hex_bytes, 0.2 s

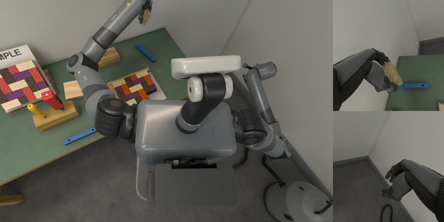R 575 785 581, 2 100 3, 59 -3 80, 33, tips 17 22 123, 26 72 124, 6 71 125, -13 40 67. L -51 605 791, 1 100 4, -33 4 -94, 68, tips 17 -5 124, 27 -89 125, 6 -89 124, -14 -43 56. Base. Camera 905, 9 91 40, 99 -10 0

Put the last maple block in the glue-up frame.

800800800800800800A888008008008008008008008008008008008008028007FB7FD7FD7E37378008008008008008008008008008008008007A57FB97B
